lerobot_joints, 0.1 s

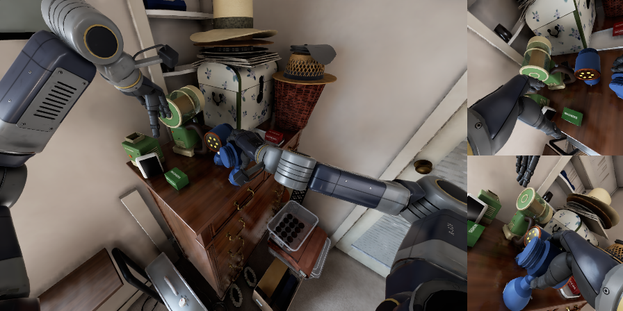R joints 46 85 -79 120 30 -57 62, 532 -77 130, 55 24 -80, 73 33 60, 89, tips 15 -5 124, 21 98 125, 4 101 126, -12 102 122, -27 98 106. L joints 34 106 -51 82 71 -104 43, 543 135 250, 1 0 -100, -100 -1 -1, 96, tips 15 12 123, 21 -106 124, 4 -106 125, -13 -107 122, -28 -104 102. Torso joints 787. Camera 120 -38 450, 78 -6 -62, -9 -100 -2
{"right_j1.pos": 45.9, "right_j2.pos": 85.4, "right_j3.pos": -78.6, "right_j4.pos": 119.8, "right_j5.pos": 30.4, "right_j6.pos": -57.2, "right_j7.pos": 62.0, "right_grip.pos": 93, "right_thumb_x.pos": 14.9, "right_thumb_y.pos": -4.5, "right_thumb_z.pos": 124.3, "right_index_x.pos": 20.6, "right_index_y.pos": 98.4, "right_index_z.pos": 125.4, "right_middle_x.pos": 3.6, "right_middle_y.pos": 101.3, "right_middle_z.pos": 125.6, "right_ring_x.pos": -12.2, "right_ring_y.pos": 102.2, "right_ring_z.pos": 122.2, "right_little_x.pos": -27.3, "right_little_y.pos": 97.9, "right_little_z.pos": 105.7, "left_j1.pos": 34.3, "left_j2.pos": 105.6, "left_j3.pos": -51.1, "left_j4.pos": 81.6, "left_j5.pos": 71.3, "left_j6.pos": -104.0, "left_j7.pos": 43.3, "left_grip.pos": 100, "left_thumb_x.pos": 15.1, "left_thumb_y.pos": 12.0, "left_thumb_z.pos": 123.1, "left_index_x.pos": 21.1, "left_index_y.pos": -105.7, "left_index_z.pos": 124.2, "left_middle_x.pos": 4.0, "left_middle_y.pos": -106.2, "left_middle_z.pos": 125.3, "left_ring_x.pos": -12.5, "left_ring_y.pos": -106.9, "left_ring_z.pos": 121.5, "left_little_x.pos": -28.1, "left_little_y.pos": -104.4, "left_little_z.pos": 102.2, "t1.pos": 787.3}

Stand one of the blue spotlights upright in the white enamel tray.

{"right_j1.pos": 45.9, "right_j2.pos": 85.4, "right_j3.pos": -78.6, "right_j4.pos": 119.8, "right_j5.pos": 30.5, "right_j6.pos": -57.2, "right_j7.pos": 62.0, "right_grip.pos": 70, "right_thumb_x.pos": 14.9, "right_thumb_y.pos": 0.4, "right_thumb_z.pos": 124.3, "right_index_x.pos": 20.6, "right_index_y.pos": 93.4, "right_index_z.pos": 125.4, "right_middle_x.pos": 3.6, "right_middle_y.pos": 90.3, "right_middle_z.pos": 125.6, "right_ring_x.pos": -12.2, "right_ring_y.pos": 92.2, "right_ring_z.pos": 121.2, "right_little_x.pos": -27.5, "right_little_y.pos": 92.2, "right_little_z.pos": 108.5, "left_j1.pos": 34.3, "left_j2.pos": 105.6, "left_j3.pos": -51.0, "left_j4.pos": 81.6, "left_j5.pos": 71.3, "left_j6.pos": -104.0, "left_j7.pos": 43.3, "left_grip.pos": 100, "left_thumb_x.pos": 15.1, "left_thumb_y.pos": 12.0, "left_thumb_z.pos": 123.1, "left_index_x.pos": 21.1, "left_index_y.pos": -105.7, "left_index_z.pos": 124.2, "left_middle_x.pos": 4.0, "left_middle_y.pos": -106.2, "left_middle_z.pos": 125.3, "left_ring_x.pos": -12.5, "left_ring_y.pos": -106.9, "left_ring_z.pos": 121.5, "left_little_x.pos": -28.1, "left_little_y.pos": -104.4, "left_little_z.pos": 102.2, "t1.pos": 787.3}
